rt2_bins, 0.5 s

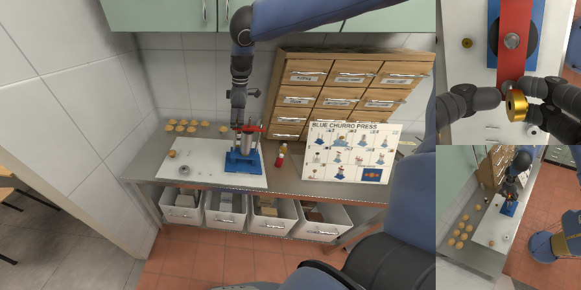R 676 -247 275, 4 -2 -100, -94 35 -4, 14, tips 0 -19 158, 15 18 160, -15 17 160. Base. Head -14 40. Camera 139 -27 632, 74 -18 -65, -24 -97 0

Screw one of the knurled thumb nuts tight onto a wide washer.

0 127 128 131 116 95 129 232 128 128 128 128 128 128 128 128 128 128 128 128 128 128
